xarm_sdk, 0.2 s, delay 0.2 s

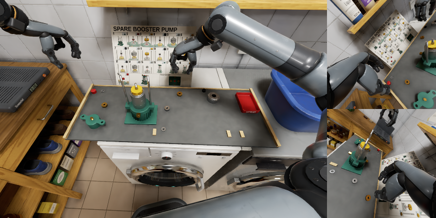R 575 -190 200, 1 -2 -100, 51 86 -1, 31, tips 17 23 124, 26 70 124, 6 71 125, -13 40 67. L 618 217 276, -1 0 -100, -82 58 1, 52, tips 17 -12 124, 27 -81 125, 6 -81 125, -13 -40 66. Base. Head -12 52. Camera 124 -16 546, 61 -13 -78, -21 -98 0
right.set_servo_cartesian([575.2, -189.8, 200.3, -179.5, 1.2, 149.5])
right.set_gripper_position(276)
right.move_thumb(16.9, 22.7, 123.6)
right.move_index(25.7, 70.3, 124.4)
right.move_middle(5.6, 70.6, 124.7)
right.move_ring(-13.1, 40.3, 66.7)
left.set_servo_cartesian([617.8, 216.8, 275.6, 179.6, -0.6, -125.2])
left.set_gripper_position(463)
left.move_thumb(16.7, -12.1, 123.8)
left.move_index(26.6, -80.8, 124.7)
left.move_middle(5.6, -80.8, 125.1)
left.move_ring(-13.1, -40.0, 66.5)
base.move(0.0, 0.0, 0.0)
head.move(-12.0, 51.6)

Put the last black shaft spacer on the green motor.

right.set_servo_cartesian([595.3, -268.0, 142.0, -179.6, 1.0, 163.1])
right.set_gripper_position(273)
right.move_thumb(16.9, 23.6, 123.3)
right.move_index(25.7, 70.4, 124.4)
right.move_middle(5.6, 70.1, 124.8)
right.move_ring(-13.3, 40.2, 66.4)
left.set_servo_cartesian([617.6, 216.7, 275.9, 179.6, -0.6, -125.2])
left.set_gripper_position(466)
left.move_thumb(16.6, -11.7, 123.9)
left.move_index(26.8, -80.4, 124.7)
left.move_middle(5.6, -81.0, 125.1)
left.move_ring(-13.2, -39.9, 66.2)
